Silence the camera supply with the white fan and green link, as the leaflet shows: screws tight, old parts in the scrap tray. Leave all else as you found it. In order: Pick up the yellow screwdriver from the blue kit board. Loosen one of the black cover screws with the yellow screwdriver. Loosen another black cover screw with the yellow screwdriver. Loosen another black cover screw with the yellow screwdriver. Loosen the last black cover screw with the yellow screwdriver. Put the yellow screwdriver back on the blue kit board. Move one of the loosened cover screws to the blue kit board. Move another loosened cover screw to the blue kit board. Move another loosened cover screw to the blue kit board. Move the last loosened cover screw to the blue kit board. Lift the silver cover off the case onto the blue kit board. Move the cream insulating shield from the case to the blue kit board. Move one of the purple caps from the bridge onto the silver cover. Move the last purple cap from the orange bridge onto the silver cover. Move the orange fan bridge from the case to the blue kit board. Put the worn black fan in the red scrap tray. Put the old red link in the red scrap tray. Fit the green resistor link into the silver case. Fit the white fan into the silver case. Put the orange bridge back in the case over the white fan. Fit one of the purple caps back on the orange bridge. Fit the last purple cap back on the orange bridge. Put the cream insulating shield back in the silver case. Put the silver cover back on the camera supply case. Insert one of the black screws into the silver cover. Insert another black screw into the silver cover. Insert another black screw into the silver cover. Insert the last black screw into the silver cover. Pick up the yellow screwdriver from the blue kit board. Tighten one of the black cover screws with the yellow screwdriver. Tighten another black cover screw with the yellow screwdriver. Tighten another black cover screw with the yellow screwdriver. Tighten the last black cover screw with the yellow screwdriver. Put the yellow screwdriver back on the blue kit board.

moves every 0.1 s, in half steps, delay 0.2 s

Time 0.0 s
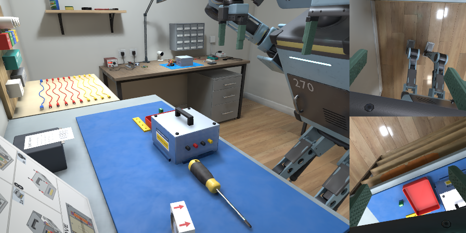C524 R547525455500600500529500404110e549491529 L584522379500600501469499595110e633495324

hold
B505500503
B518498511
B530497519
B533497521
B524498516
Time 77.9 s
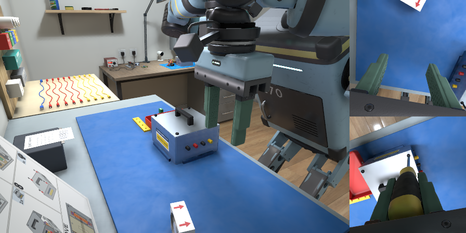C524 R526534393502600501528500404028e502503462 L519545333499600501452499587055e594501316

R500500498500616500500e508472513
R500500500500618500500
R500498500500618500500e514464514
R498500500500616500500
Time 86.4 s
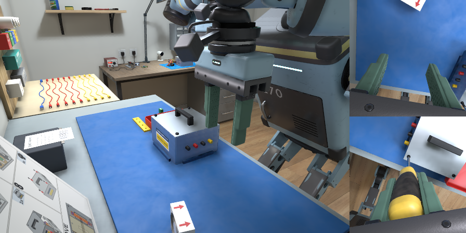C524 R526535393499600497406500533028e504494466 L519545333499600501452499587055e594502316

R500508500500382500500e489532490
R498508498500382500500e492532488
R498508500500382498500e492532488
R498508500500380500500e494528487
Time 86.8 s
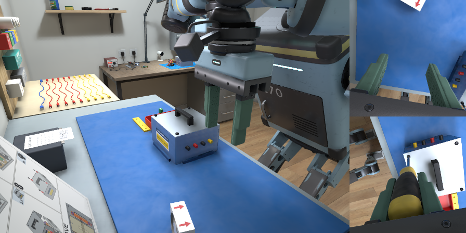C524 R527535393501600498415500447028e502501464 L519545333499600501452499587055e594501316

R500508500498380500500e496524487
R500508500500382500500
R498508500500382500500
R498508500500382500500
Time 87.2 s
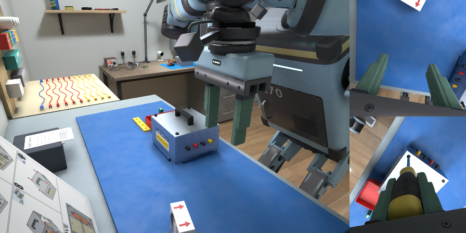C524 R527535393502600500489500401028e501506461 L519545333499600501452499587055e594501316

R498508500500382500500
R498508500500380500500
R498508500500388500500
R498498500500432500500
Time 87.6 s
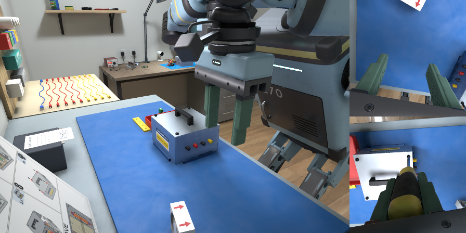C524 R527535393500600502570501429028e501510458 L519545333499600501452499587055e594502316

R498490500500484500500
R500488500500544500500
R502494500500592500500
R502498500500612500500
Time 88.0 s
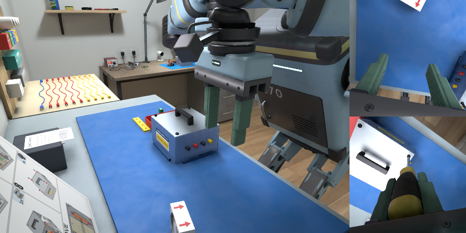C524 R526534393500600502596501472028e501512456 L519545333499600501452499587055e594502316

R500498498500616500500
R500500500500618498500e499478516
R500500500500618498500
R500500500500618500500
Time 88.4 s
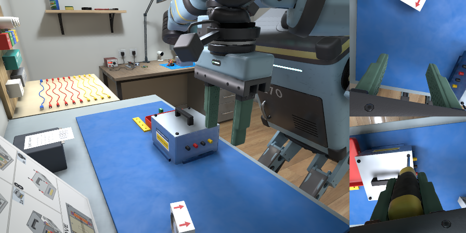C524 R526533393501600502548501412028e502509458 L519545333499600501452499587055e594502316

R500500498500616500500
R500498498500616500500
R500498500500618500500
R500500500500618500500e506470515
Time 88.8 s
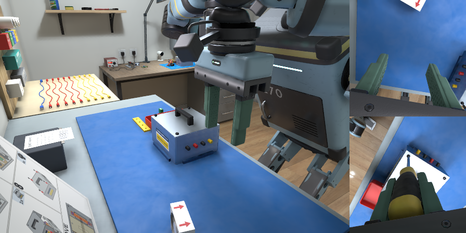C524 R526533393503600499462500408028e502504461 L519545333499600501452499587055e594502316

R500500500500616500500
R500500500500616500500
R498500500500618500500
R498498500500618500500e516464511
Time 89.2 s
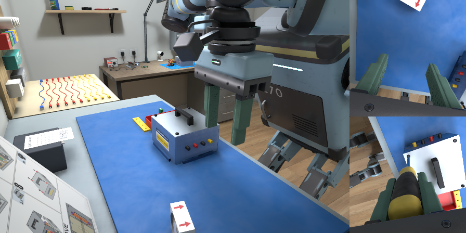C524 R526533392501600497404500472028e503498465 L519545333499600501452499587055e594501316

R500500500500616500500
R502500500500616500500
R500500500500618500500
R498500500500618500500e524464504
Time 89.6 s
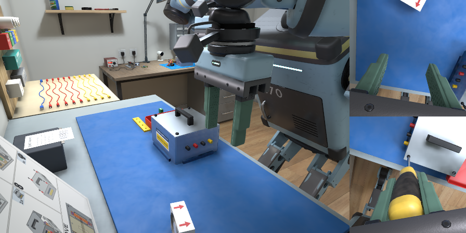C524 R526533392499600497418501557028e506492467 L519545333499600501452499587055e594502316

R500500502500616498500
R502498502500616498500
R500498500500610500500
R500498500502568500500
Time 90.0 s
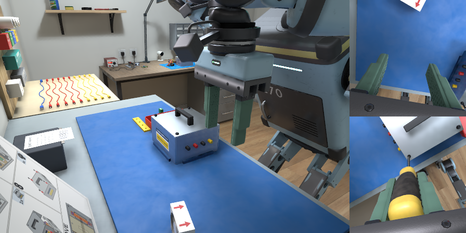C524 R526533393497600498494502600028e510484468 L519545333499600501452499587055e594501316

R500500500500522500500
hold
R500500500500500500500
R500500500
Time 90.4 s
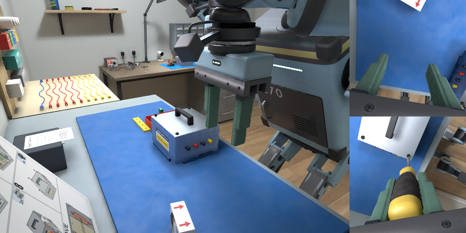C524 R526533393497600500545502590028e514480468 L519545333499600501452499587055e594501316

R500510500
R500518500500492500500
R500512500500450500500
R500510500500406500500
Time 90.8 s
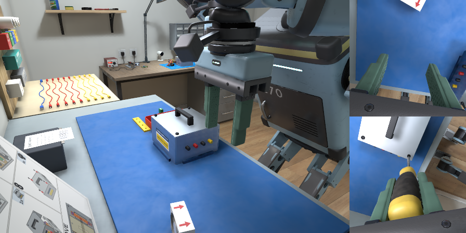C524 R526534393497600500545502589028e513481468 L519545333499600501452499587055e594501316

R498510500500386500500
R498508498500382498500
R498508498500382500500
R500508500498382500500
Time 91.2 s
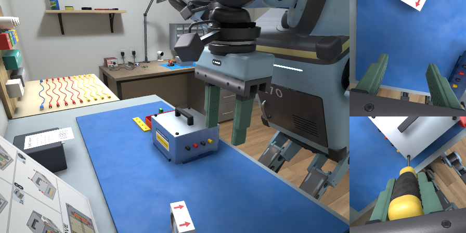C524 R526535393497600498488501599028e509486468 L519545333499600501452499587055e594501316

R500508500498382500500
R500508498500380500500
R500508498500380500500
R500508500500382500500e487532492
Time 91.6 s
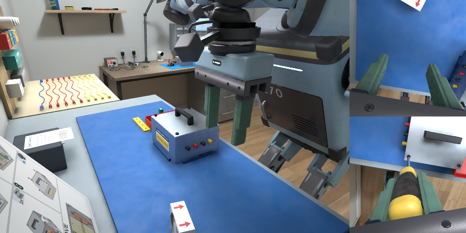C524 R526535393499600497415501553028e504494466 L519545333499600501452499587055e594501316

R500508500498382498500e489528492
R498508500500380498500
R500508500500380500500
R500508500500382500500
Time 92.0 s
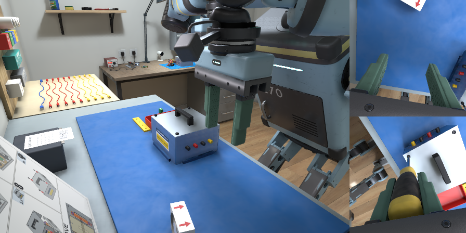C524 R526535393501600498406500467028e502500464 L519545333499600501452499587055e594501316

R500508500500382500500
R498508500500382500500
R498508500500382498500
R498508500500380498500e497522491
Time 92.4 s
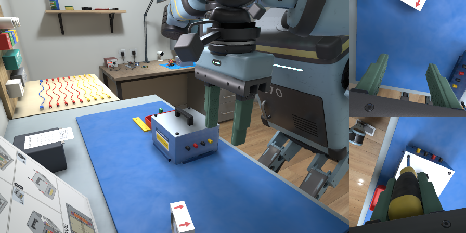C524 R527535393502600500467500406028e501506461 L519545333499600501452499587055e594501316

R500508500500380500500e499516492
R500508500500382500500
R498508500500382500500
R498506500500388500500
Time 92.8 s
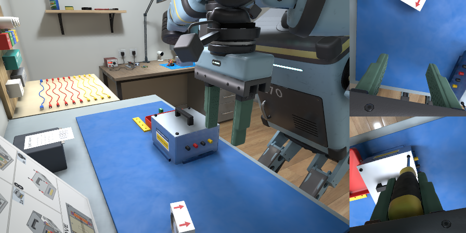C524 R526535393501600502553501415028e501510458 L519545333499600501452499587055e594501316

R498498500500430500500
R500490500500484500500
R500488500500544500500
R500492500500592500500
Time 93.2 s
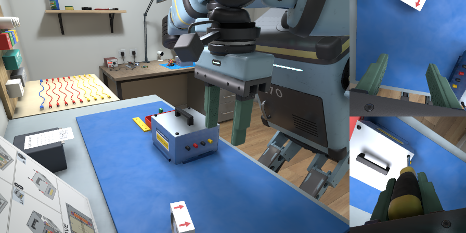C524 R526535393499600502596501473028e501513456 L519545333499600501452499587055e594501316

R500498500500614500500e500478514
R500500500500616500500
R500500500500616500500
R502500498500618498500
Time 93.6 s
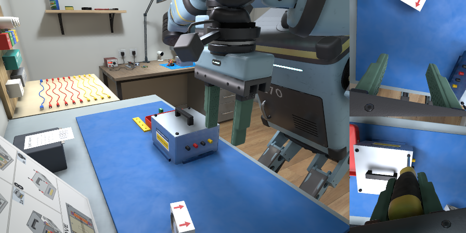C524 R526533393501600502566501425028e501510458 L519545333499600501452499587055e594501316

R502500498500618498500
R500498500500616500500e501476518
R500498500500616500500
R500500500500618500500
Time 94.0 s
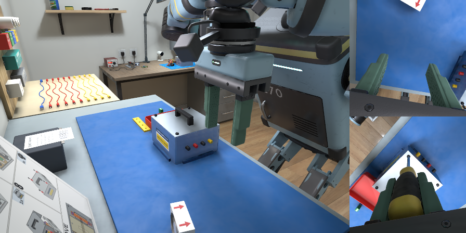C524 R527533393503600500483501401028e501506460 L519545333499600501452499587055e594501316

R500500498500618500500e507468517
R498500498500616500500
R500500500500616500500
R500500502500618500500
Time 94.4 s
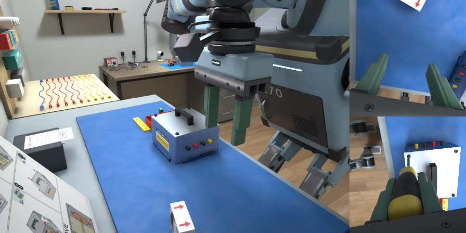C524 R527533392502600498412500452028e503500464 L519545333499600501452499587055e594501316

R498498500500618500500
R498498500500616500500
R500500500502616500500e519466507
R500500500500618500500
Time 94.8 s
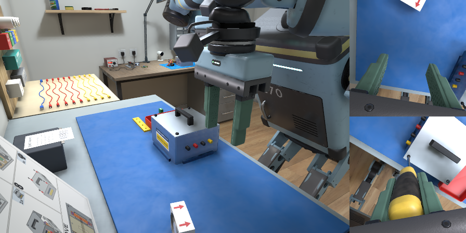C524 R526533392499600496408501538028e505493466 L519545333499600501452499587055e594501316

R500500500500618500500
R500500502500616500500e526464504
R500500500500616500500
R500498500500610500500
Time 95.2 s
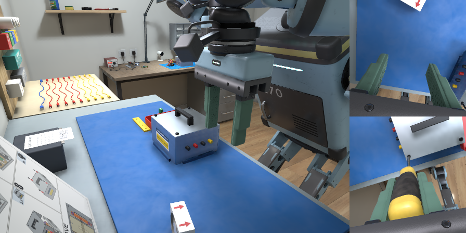C524 R526533393497600498472501596028e509486468 L519545333499600501452499587055e594501316

R500498500500568500500
R500500500500522500500
hold
R500500502500500500500
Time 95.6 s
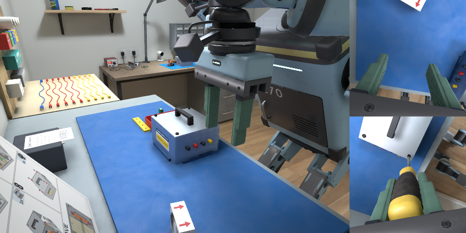C524 R526533393497600500543502590028e514480468 L519545333499600501452499587055e594501316

hold
R502500500
R502510500
R502518500500492500500e488514498
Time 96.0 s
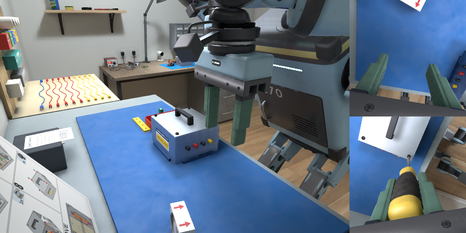C524 R526533393497600500545502589028e514480468 L519545333499600501452499587055e594501316

R500512498500452498500
R498508498500408498500
R498508498500388498500
R500508500498384498500
